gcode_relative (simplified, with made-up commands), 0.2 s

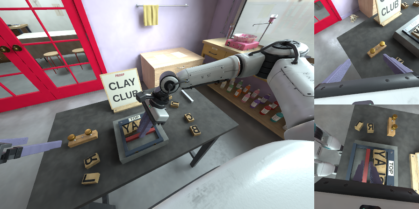R 400 -74 78, 1 47 -88, 100 -1 0, 20. L 490 284 122, 50 -29 -82, -50 -86 0, 128. Base. Camera 144 -35 494, 65 -30 -70, -42 -91 0

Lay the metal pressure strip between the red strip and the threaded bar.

T1 G91 G1 X-2.4 Y0.0 Z7.2
